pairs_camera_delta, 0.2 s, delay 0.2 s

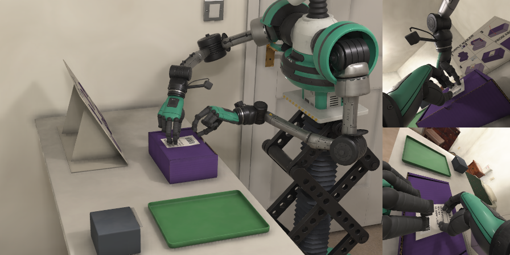R -53 36 2050, -2 93 37, -27 35 -90, 30, tips 15 24 124, 23 68 125, 6 69 125, -10 41 62, -22 39 56. L 23 9 2070, -73 68 0, 60 64 48, 14, tips 15 -32 124, 23 -61 126, 6 -61 125, -10 -40 66, -21 -39 60. Base. Camera 900, 2 -93 -38

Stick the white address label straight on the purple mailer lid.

R: position x=-1 y=+3 z=+2 rotation rx=+0.1 ry=-0.7 rz=-0.3 grip=+4 thumb thumb_x=+0 thumb_y=-2 thumb_z=+0 index index_x=+1 index_y=+3 index_z=+1 middle middle_x=+0 middle_y=+3 middle_z=+1 ring ring_x=+0 ring_y=+0 ring_z=+2 little little_x=+1 little_y=+0 little_z=+2 | L: position x=+10 y=-1 z=+3 rotation rx=+0.1 ry=+0.0 rz=-0.1 grip=+9 thumb thumb_x=+0 thumb_y=+5 thumb_z=+0 index index_x=+0 index_y=-5 index_z=+0 middle middle_x=+0 middle_y=-5 middle_z=+0 ring ring_x=+0 ring_y=+0 ring_z=+0 little little_x=+0 little_y=+0 little_z=+0
